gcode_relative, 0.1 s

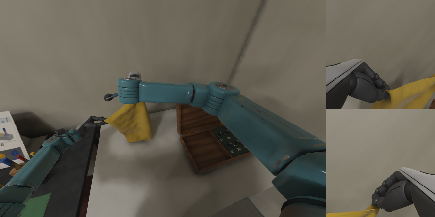R 622 -50 1172, 55 -13 -82, 80 -21 57, 0, tips 16 40 125, 23 48 125, 7 48 126. L 617 143 1003, -7 -99 -8, -100 7 -1, 0, tips 14 -39 125, 24 -47 125, 7 -49 126. Base. Camera 128 -26 1440, 73 -23 -64, -31 -95 0

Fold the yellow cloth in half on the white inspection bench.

T1 G91 G1 X5.4 Y-8.5 Z-1.2 A1.0 B0.5 C3.0 S0.0
T2 G91 G1 X6.1 Y0.1 Z11.9 A4.6 B-3.1 C0.2 S0.0
